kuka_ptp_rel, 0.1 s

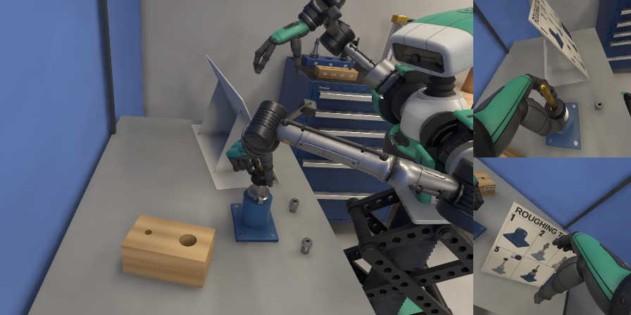R joints 129 36 -77 102 -93 92 -124, 494 -47 1150, 0 0 -100, 98 21 0, 96, tips 15 -12 123, 21 106 124, 4 106 125, -13 107 122, -28 104 102. L joints 129 64 -112 87 138 -74 -31, 513 254 994, -32 -20 -93, -58 82 2, 45, tips 16 -15 125, 24 -74 125, 6 -76 125, -10 -43 56, -22 -42 51. Torso joints 177. Base. Camera 552 892 1392, 3 -87 -50, -99 -9 11

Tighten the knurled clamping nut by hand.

R: PTP_REL {A1 -0.01, A2 -0.08, A3 -0.03, A4 -0.10, A5 -0.02, A6 -0.01, A7 -0.03}
L: PTP_REL {A1 2.24, A2 3.85, A3 -0.83, A4 6.03, A5 -7.96, A6 4.90, A7 13.36}
L: GRIP(46.0)
L: SET_thumb({thumb_x -1.1, thumb_y -1.7, thumb_z 0.0})
L: SET_index({index_x 0.0, index_y -1.4, index_z 0.0})
L: SET_ring({ring_x 0.4, ring_y 0.7, ring_z 1.8})
L: SET_little({little_x 0.3, little_y 1.1, little_z 1.2})
